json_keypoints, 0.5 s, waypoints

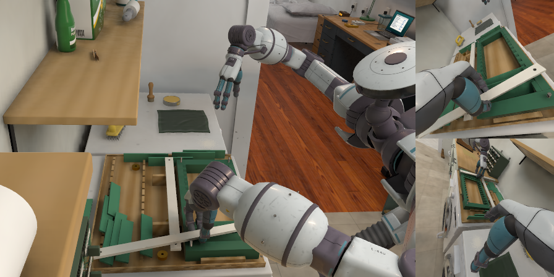R 561 -397 194, 0 0 -100, 58 82 0, 119, tips 21 -14 152, 34 130 154, 9 130 155. L 734 217 74, -1 4 -100, -24 97 4, 23, tips 22 -35 153, 30 -77 155, 6 -79 154. Base. Camera 873 1059 825, -14 -87 -48, -99 12 7
{"right": {"points": [561.3, -397.2, 313.6, 521.4, -454.2, 193.6, 601.5, -340.6, 193.5], "thumb": [21.4, -13.7, 151.9], "index": [34.0, 130.2, 153.5], "middle": [8.9, 130.2, 154.5]}, "left": {"points": [735.0, 212.5, 193.7, 728.8, 238.0, 74.7, 738.9, 196.7, 72.9], "thumb": [21.5, -35.0, 152.8], "index": [30.3, -77.4, 154.5], "middle": [6.2, -78.5, 154.5]}, "base": [0.0, 0.0, 0.000]}

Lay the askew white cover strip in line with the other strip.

{"right": {"points": [562.1, -397.7, 313.1, 522.2, -454.8, 193.1, 602.2, -341.1, 193.0], "thumb": [21.2, -13.5, 151.9], "index": [34.0, 130.3, 153.7]}, "left": {"points": [743.0, 191.8, 223.7, 736.4, 209.3, 104.4, 746.1, 183.2, 103.2], "thumb": [23.3, -57.7, 146.3], "index": [29.1, -61.4, 149.5], "middle": [6.4, -71.0, 151.9]}, "base": [-0.1, -0.2, 0.000]}
